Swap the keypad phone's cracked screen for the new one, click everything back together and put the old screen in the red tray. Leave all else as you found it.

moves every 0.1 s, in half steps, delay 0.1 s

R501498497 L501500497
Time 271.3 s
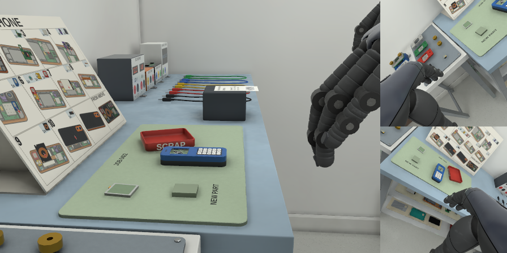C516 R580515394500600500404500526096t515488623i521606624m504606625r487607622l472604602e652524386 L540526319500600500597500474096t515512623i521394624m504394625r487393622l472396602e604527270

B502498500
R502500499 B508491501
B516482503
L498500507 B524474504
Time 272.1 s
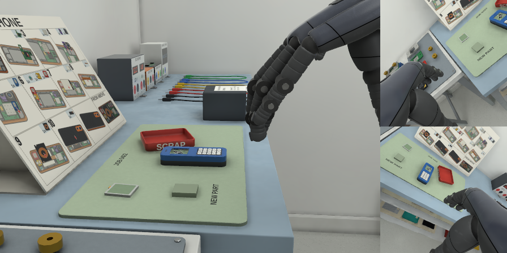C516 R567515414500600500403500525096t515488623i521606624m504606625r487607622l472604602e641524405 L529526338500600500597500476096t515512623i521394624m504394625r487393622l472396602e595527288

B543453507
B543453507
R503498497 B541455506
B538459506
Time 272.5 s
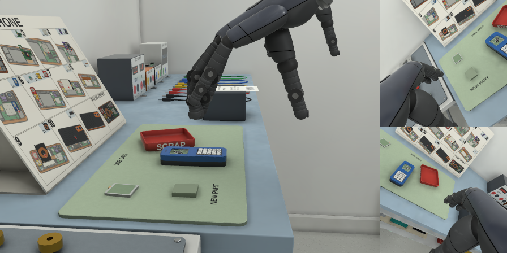C516 R552515437500600500403500522096t515488623i521606624m504606625r487607622l472604602e625524430 L514526361500600500598500478096t515512623i521394624m504394625r487393622l472396602e582527312

B533464505
B527470504
B520478503
B512486503
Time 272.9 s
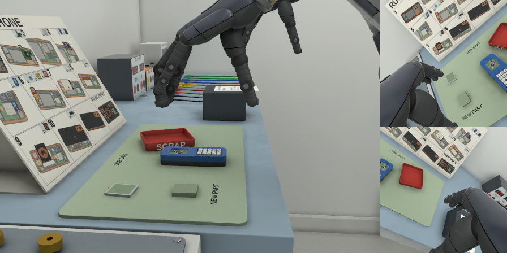C516 R540515454500600500402500521096t515488623i521606624m504606625r487607622l472604602e613524449 L504526378500600500598500479096t515512623i521394624m504394625r487393622l472396602e572527331

hold
hold
hold
hold
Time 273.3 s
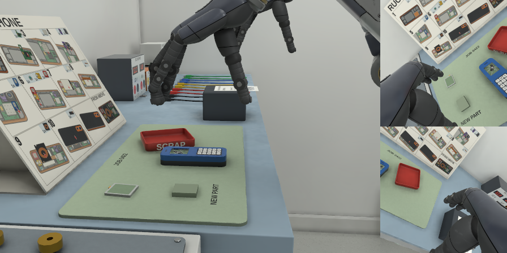C516 R539514456500600500402500521096t515488623i521606624m504606625r487607622l472604602e611524453 L503526379500600500598500480096t515512623i521394624m504394625r487393622l472396602e570527334

hold
hold
hold
hold
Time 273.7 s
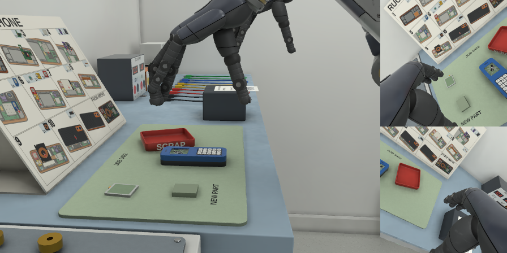C516 R539515456500600500402500521096t515488623i521606624m504606625r487607622l472604602e611524453 L503526380500600500598500480096t515512623i521394624m504394625r487393622l472396602e570527334

hold
hold
hold
Lt517491502i501493497m500497500
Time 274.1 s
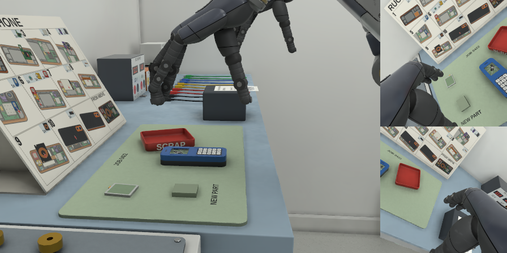C516 R539515456500600500402500521096t515488623i521606624m504606625r487607622l472604602e611524453 L503526379500600500598500480096t515512623i521394624m504394625r487393622l472396602e570527334

Lt548461497i502480490m500484497r499493498l499498499
Lt559431479i504471482m500471491r498479491l496494496
Lt537412459i505469476m500463482r497474486l492488490
Lt498421456i504481482m500471481r496473481l491486488
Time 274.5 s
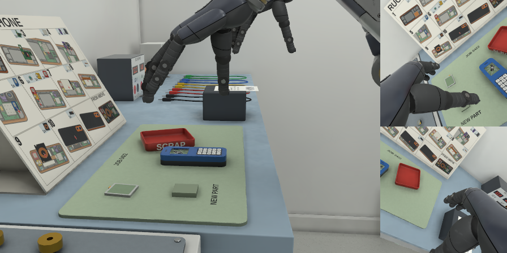C516 R539515456500600500402500521096t515488623i521606624m504606625r487607622l472604602e611524453 L503526379500600500598500480077t572463614i524371611m504371620r486379616l469392600e570527334

Lt481451471i502491490m500485489l492487487
Lt483480489i500497497m500494494r499494495l496495494
Lt494498501i496508508m500506505r500502502l498498497
Lt495511508i491538524m500544521r501523515l500507505
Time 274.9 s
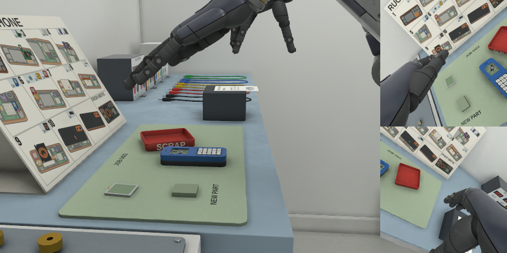C516 R539515456500600500402500521096t515488623i521606624m504606625r487607622l472604602e611524453 L503526379500600500598500480031t561400576i526359600m504349605r483359602l461381590e570527334

Lt488526512i491572527m500589504r504573513l505540514
Lt477538508i496579514m502594465r506594477l513573496
Lt467545495i499553501m503558448r506571450l515568465
Lt474532493i500523497r503528454l504538458
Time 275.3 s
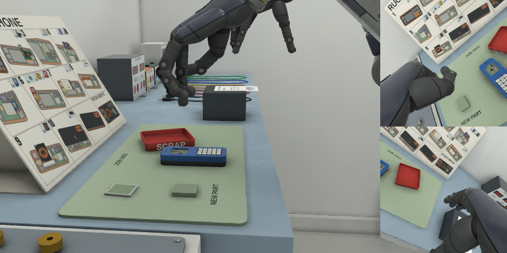C516 R539515456500600500402500521096t515488623i521606624m504606625r487607622l472604602e611524453 L503526379500600500598500480000t543430588i517436628m505449598r488449601l473441598e570527334

Lt485516495i500508498l505508475
Lt494505498i500503499m500501497r500500493l504500494
Lt498502499i500504499l502499496
Ri499500500m500493500r500499500
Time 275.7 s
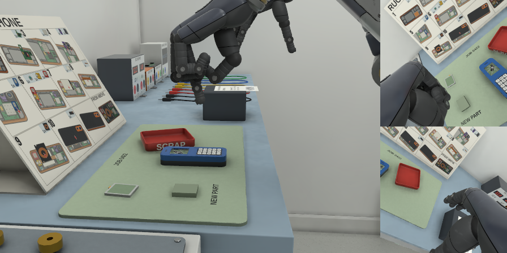C516 R539515456500600500402500521096t515488623i521606624m504606625r487607622l472604602e611524453 L503526379500600500598500480000t522454582i517450625m506456575r490460567l478462563e570527334

Ri497500500m500467494r500480501l501492504 Lt499501499
Ri495500500m501445473r501448487l503463506
Ri495500500m502449457r502438457l507439486
Rm502473461r502459447l506447460
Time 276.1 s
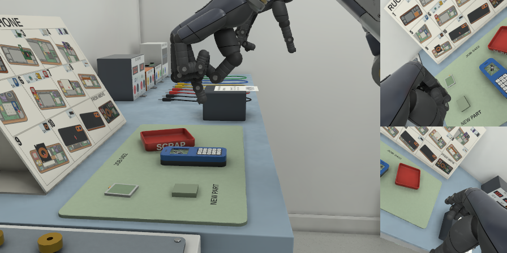C516 R539515456500600500402500521079t515488623i517605624m504560609r488567616l474579609e611524453 L503526379500600500598500480000t521456581i517452625m506456575r490460566l478461560e570527334

Rm501492478r502486461l505474456
Rm500497492r501499487l500496474
Rm500499495r500500498l500500492
Rr500500498
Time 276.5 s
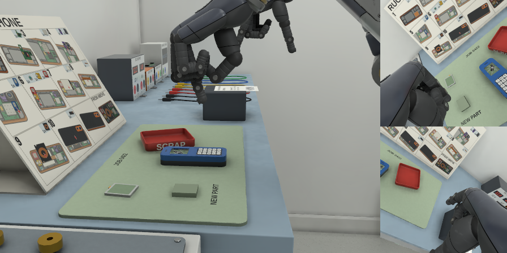C516 R539515456500600500402500521071t515488623i515605624m506543578r490540569l479539564e611524453 L503526379500600500598500480000t521456581i517452625m506456575r490460566l478461560e570527334

Rl500500496
Rl500501497
Rr500500499l500501497
Rr500500499
hold
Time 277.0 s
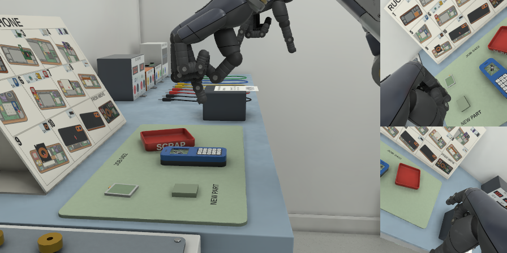C516 R539515456500600500402500521071t515488623i515605624m506543575r490540566l478539560e611524453 L503526379500600500598500480000t521456581i517452625m506456575r490460566l478461560e570527334

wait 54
R487502483498484500500t500502501i500494502
R470508464496464501500t500510502i500484502 L510500499500500502500
R456522449494450500500t500512501i500484501 L550506508502502508500
R450536440492442500500t500513501i500489500 L585512520504506517500
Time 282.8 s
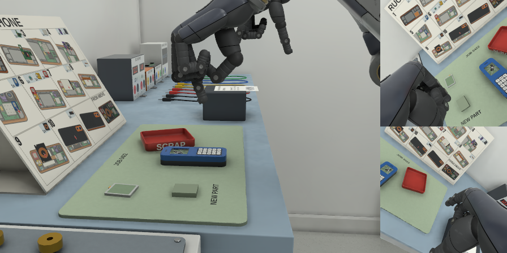C516 R535516452500600498400500508065t515490624i515598626m506543575r490540566l478539560e610524456 L504526379500600500598500480000t521456581i517452625m506456575r490460566l478461560e570527334

R449546437492438500500i500498499 L570526532506508523500
R449554437492438500500i500499500 L535540539506508525500
R447562439494440500500t500503498 L511550543506510523500
R446566443493442498500t500505500i501488500m500500498r500500499l501500499e458482539 L501552543508510523500
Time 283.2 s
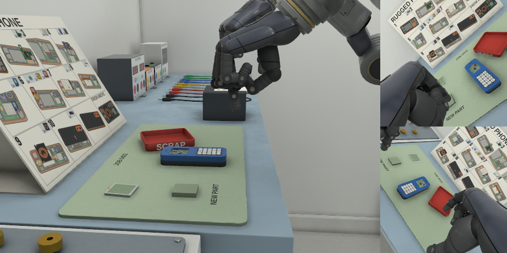C516 R524525439503600493407501463047t515504625i515588625m506543575r490540566l478539560e605522462 L516531386484599504595516475000t521456581i517452625m506457575r490460566l478461560e586528322

R448566443493444496500t500500499i500499500m500500499r500501500l501500500e443476543 L496554540508508523500
R450564440493442498500t499500500i500502500e427472537 L492552541508508523500
R449562439493440498500t500499500m500500501 L481548546510508524500
R447556439495440495500 L469544547510510524500
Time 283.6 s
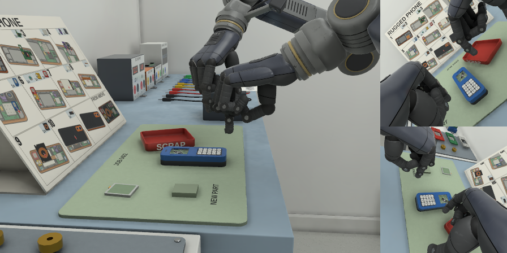C516 R513540426510599492432501426043t515506624i515585626m506543574r490541566l479539559e592517471 L514543396468594510589534470000t521456581i517452625m506457575r490460566l478461560e591526316

R445540436497438495500 L465530542507508521500
R445522436497438495500 L467516533506506517500
R456516447497452497500r500499500 L480514518
R472518464498468499500 L494520501
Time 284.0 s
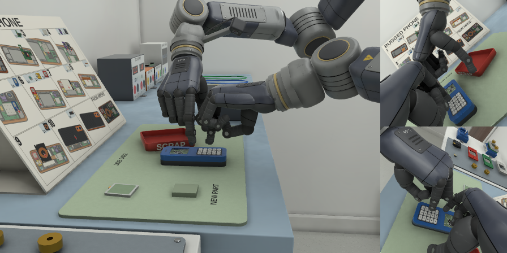C516 R501549413519598495473501404044t515506625i515587626m506543574r490541566l479539560e565506471 L507550406455587518581549467000t521456581i517452625m506457575r490460566l478461560e589527319

R489512482500484500500 L501522498502500501500
R500504494500496500500 L501520498
L500512498
hold
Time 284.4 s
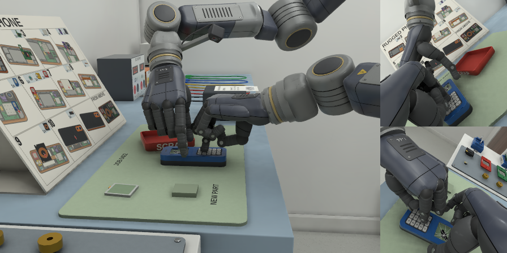C516 R497552408521598498488500401044t515506625i515587626m506543574r490540566l479539560e556503466 L506554407453586520580551468000t521456581i517452625m506457575r490460566l478461560e589527319

L500510498i500501500
hold
hold
R502512501t500503500i500495500 L500508498i500501500
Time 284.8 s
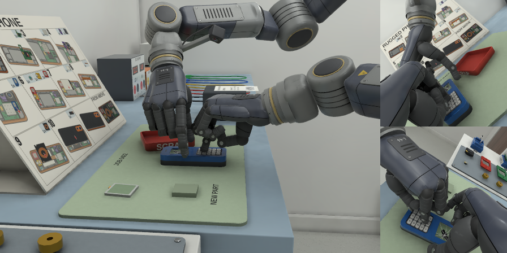C516 R497552408521598497488500401044t515506625i515587626m506543574r490540566l479539560e556503466 L506554407453586520580551468000t521456581i517452625m506457575r490460566l478461560e589527319

R502524501 L501506498
R502524501
R500516502t500503500i500495500 L501508498
R502508500i500495500 L501512498
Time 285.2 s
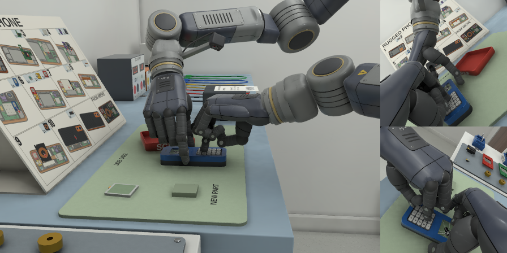C516 R497556409521598497487500401039t515508625i515582626m506543574r490540566l479539560e557504465 L506554407453586520580551468000t521456581i517452625m506457575r490460566l478461560e589527319

Rt500503500i500495500 L503516497
Rt500503500i500495500 L503520497i500502499
R500500500t500503500i500495500 L503522497
Rt500504500i499500500
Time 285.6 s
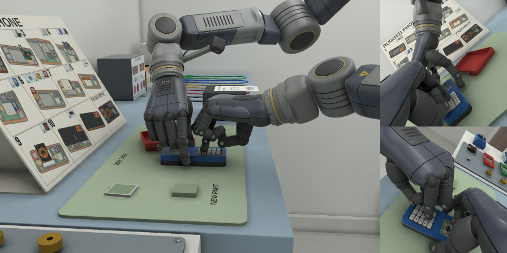C516 R497557409521598497488500401034t515511625i515577626m506543574r490540566l479539560e557504465 L506554407453586520579552468000t521456581i517450625m506457575r490460566l478461560e589527318

Rt500504500i500501500 Li501507498
Rt500504500
Rt501517497i502480496m500500498r500501499l500500499
Rt503536490i505462487m500500497r500500497l500500497 Li501505498
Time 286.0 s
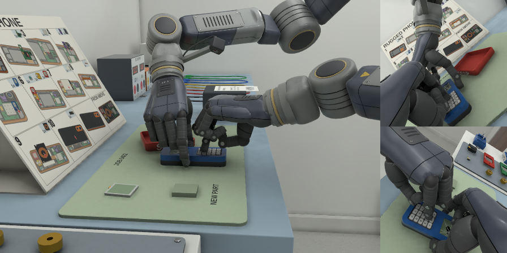C516 R497557409521598498488500401031t515514625i515578626m506543574r490540566l479539560e557504465 L506554407452585521579552468000t521456581i517450625m506457575r490460566l478461560e589527318

Rt505549480i508450476m500500497 Li501505498
R500498500m500500497r500500497l501500497 Li501506498
R502494500t504549479i505451475m500500497r500500497l501500498 Li501504499
R502492500m500500497r500500497l500500498 L501524498
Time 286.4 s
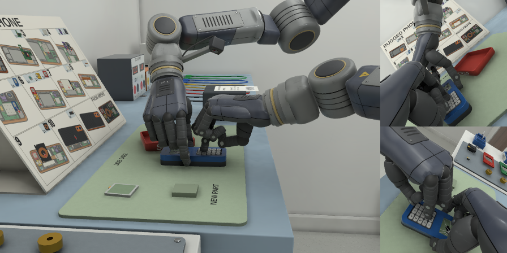C516 R497557409521598498487500401027t516518624i516575625m506543571r490540563l479539557e557504465 L506554407452585521579552468000t521456581i517450625m506457575r490460566l478461560e589527318

R500488498m500500497r500500497l500500498 L501524496i501507498
R499484496
R497482497t506546480i509448476m501500497r500500497l500501498 L503526495i501507497
R500488498 Li501508497
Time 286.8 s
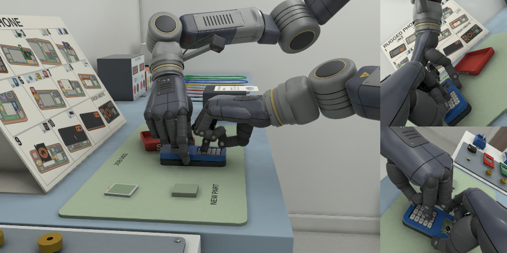C516 R497556409521598497488500401025t515520624i514578625m506543567r491540560l479539554e557504465 L506554407452585521579552468000t521456581i517450625m506457575r490460566l478461560e589527318

R500492500t505543481i509446475m500500497r499501498l500501498 L503528495
Li502510497
Li502509497
Rm500501499r500501499l500501499 Li502511496
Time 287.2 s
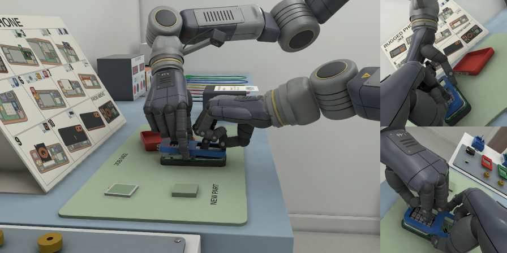C516 R497554409521598498488500401025t515521624i515579624m506543564r490540557l479541552e557503465 L506554407452585521579552468000t521456581i517449626m506457575r490460566l478461560e589527318

Li501510496
L503522497
R500494500m500501499r500502499 L503500495i502511496
R500488500 L501472496i502511496
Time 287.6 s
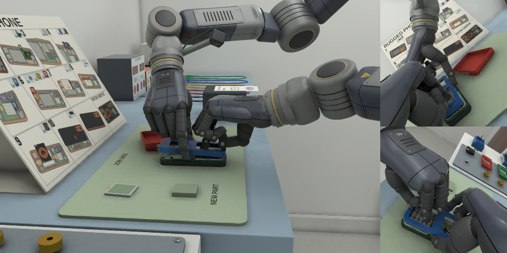C516 R497554409521598497488500401025t515521624i515579624m506544563r490541556l478542551e557503465 L506554407452585521579552468000t521456581i517449625m506457575r490460566l478461560e589527318

R502478500e496490509 L501448498i502510496
R504472501e497488513 L506438499i500502499
R509476520500502500500 L513458493t500499500i500499500
R515484544500504500500 L517478487i499498501
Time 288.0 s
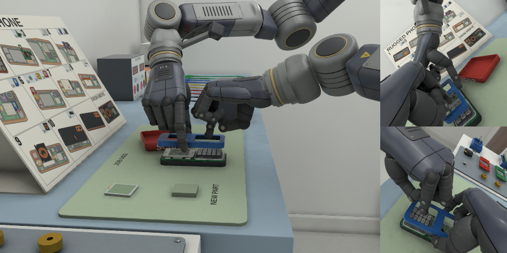C516 R497550409521598498487500401026t515521624i515579624m506545562r490543556l478542551e556502467 L506545406454586519580550468000t521457581i518458622m506457575r490460566l478461560e589527319

R519492567500508500500 L519490487i500498501
R523498581500508500500 L520492489
R524500587500510500500 L513494493i500498501
R524498587500510500500e543500532 Li499498501
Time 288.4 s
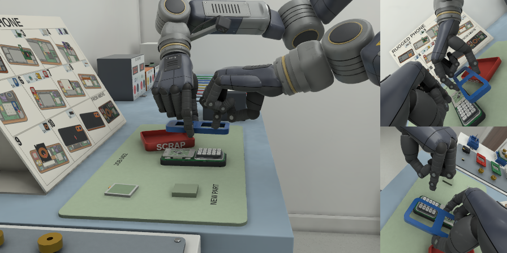C516 R500548423520598496483500402026t515521624i515579624m506545562r490543556l478542551e564504473 L510542404454586519580550468000t521456581i518455624m506457575r490460566l478461560e591526316

R526498586500508500500e541496531 Li499498501
R524502587502508500500e537498526
R523514581501510498500e534502518
R521526573500508498500e528502514
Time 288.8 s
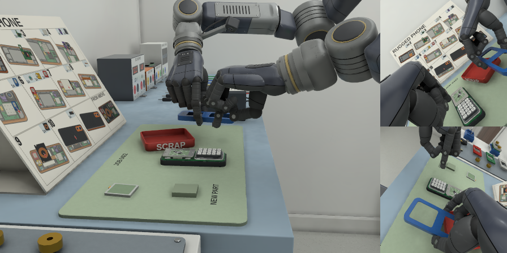C516 R505548442520598495475500403026t515521624i515579624m506545562r490543556l478542551e574504480 L510542403454587519580550468000t521456580i517453624m506457575r490460566l478461560e591526316

R515532552500506500500
R509532529
R505528511
R502520501
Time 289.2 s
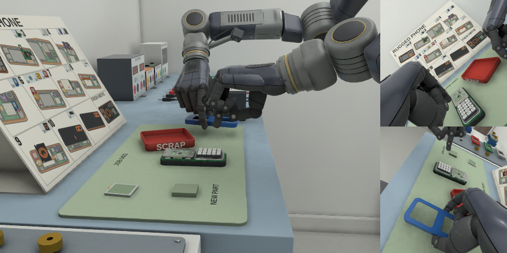C516 R509554455520598493471500404026t515521624i515579624m506545562r490543556l478542551e579505481 L510542403454587519580550468000t521456580i517454624m506457575r490460566l478461560e591526316

R501512496
R501508496
hold
hold
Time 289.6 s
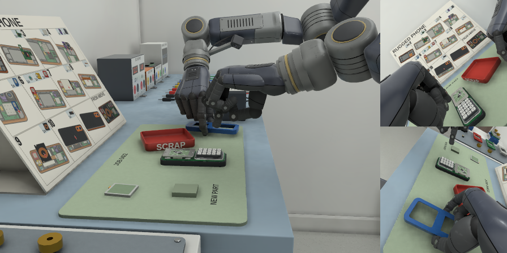C516 R509558455520598494471500404026t515521624i515579624m506545562r490543556l478542551e579506480 L510542403454587519580550468000t521456580i517454624m506457575r490460566l478461560e591526316

hold
Rt505539484i507450480
Rt504534489i505457488m500500501
Rt502516499i502478499m500499504r500500502
Rt500490503i499505503m500499506r500499504l501499502
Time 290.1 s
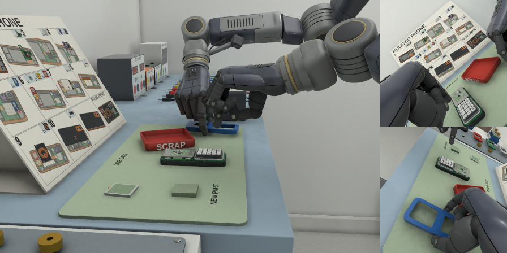C516 R509558455520598494471500404026t515521624i516579625m506545562r490543556l478542551e579506480 L510542403454587519580550468000t521456580i517454624m506457575r490460566l478461560e591526316

Rt500472500i498525499m500498508r500498507l501499503
Rm500499508r500498508l500499504
Rt500473497i500519496m500500506l500499503
Rt500481495r500499503l501498504
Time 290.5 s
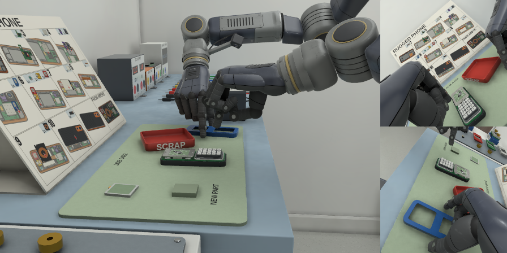C516 R508557454520598494471500404053t515503627i515599626m506543571r490541563l479541554e578506480 L510542403454586519580550468000t521456580i517454624m506457575r490460566l478461560e591526316

Rt499486495l501498503
Rt500489496i500502499r500500501
R501498498t500499500l500500502
R501492498t500516503i500493501 L501500498
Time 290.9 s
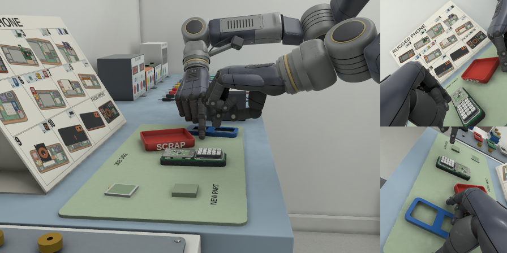C516 R509558455520598494471500404076t515483621i515605624m506544574r490540566l479538558e579506480 L510542404454587519580550468000t521456580i517454624m506457575r490460566l478461560e591526316

R501480498t500522502i500488501 L498502500
R498466492t500519499i500489500 L495504503
R495458479500498500500t500512493 L493508504
R487460458500496500500i500493490 L495512503
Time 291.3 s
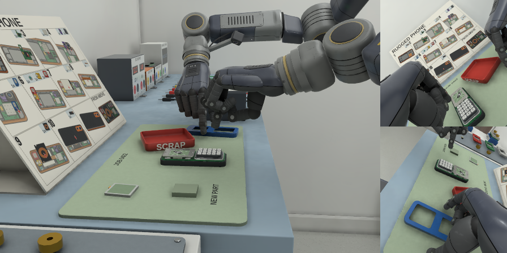C516 R508554454520598494471500404050t515502623i515591626m506544574r490540566l479539559e579505481 L510542404454586519580550468000t521456580i517454624m506457575r490460566l478461560e591526316

R478470431500492502500t500503495i500495492 L494512501
R474482414499490502500i500497494e461492485 L494512501
R473492408499490502500i500501499e456492480 L496512501
R471498408499492502500t499500499i500500499e454496472 L497512503
